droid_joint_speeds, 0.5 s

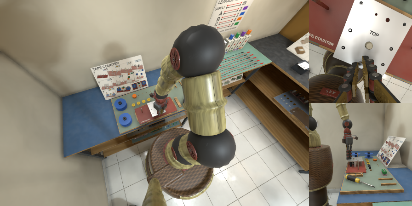R joints 10 -5 43 123 0 18 150, 349 -54 900, 0 0 -100, 35 -94 0, 8. Torso joints 254. Camera 33 160 1728, 43 -23 -87, -47 -88 0

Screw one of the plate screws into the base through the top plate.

[-0.02, 0.00, 0.00, 0.00, -0.02, 0.00, 0.51, 0.96, 0.000]
